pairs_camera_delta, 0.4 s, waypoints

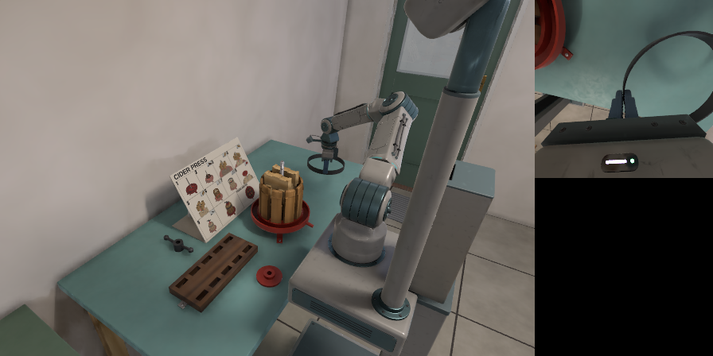R 269 -35 1485, -1 85 52, 19 -51 84, 3. Base. Camera 894, 1 -85 -53

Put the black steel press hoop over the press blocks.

position x=-33 y=-59 z=-105 rotation rx=+0.9 ry=-23.5 rz=-14.4 grip=-3 | base forward=+0 left=+0 turn_left=+0.0
